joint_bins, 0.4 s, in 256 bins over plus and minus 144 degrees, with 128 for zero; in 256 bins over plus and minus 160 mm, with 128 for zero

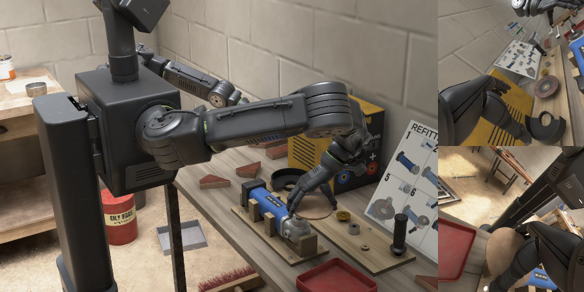R joints 111 39 -138 95 138 -77 -131, 415 -222 145, 1 0 -100, -95 30 -1, 81, tips 13 -14 101, 18 96 101, 3 91 104, -10 90 102, -24 85 88. L joints 88 64 -109 113 63 -13 13, 531 161 169, 31 -22 -92, -57 74 -37, 81, tips 13 10 103, 18 -89 104, 3 -90 105, -11 -90 102, -24 -88 86. Torso joints 814. Base. Camera -284 -1181 856, 39 82 -41, 89 -45 -5

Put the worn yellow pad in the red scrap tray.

123 153 137 132 120 136 154 254 127 128 128 128 128 128 128 127 128 128 128 128 128 128 128 128 128 128 128 128 128 128 255 128 128 128 128 128 128 128 128 128 128 128 128 128 128 128 128 128 128 128
